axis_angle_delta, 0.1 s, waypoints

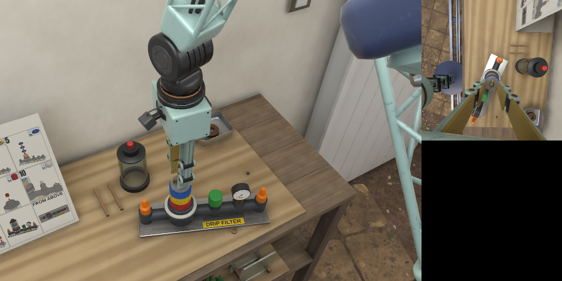R 571 154 1047, 0 0 -100, 99 -11 0, 36. Base. Camera 42 434 1805, 56 -38 -73, -51 -86 5

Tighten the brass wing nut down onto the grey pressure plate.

position: 0.0 0.0 -0.7; rotation: 0.01 -0.05 1.00 2.4
base: 0.0 0.0 0.0
